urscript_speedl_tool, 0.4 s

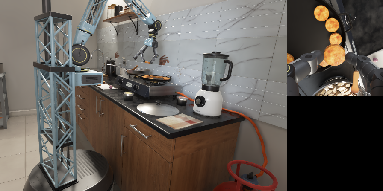R 37 48 1499, -13 99 -7, -98 -14 -11, 40, tips 0 -33 175, 30 111 168, 0 30 178, -30 100 174. Base. Camera 1157, 2 23 97, 100 -7 0

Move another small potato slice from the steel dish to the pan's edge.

speedl(in_tool([0.166, -0.162, 0.119, -0.06, -0.06, 0.39]), a=5)
rq_move(213)
set_thumb([0.000, 0.000, 0.000])
set_index([0.000, 0.000, 0.000])
set_middle([0.000, 0.000, 0.000])
set_ring([0.000, 0.000, 0.000])
set_base([0.000, 0.000, 0.000])
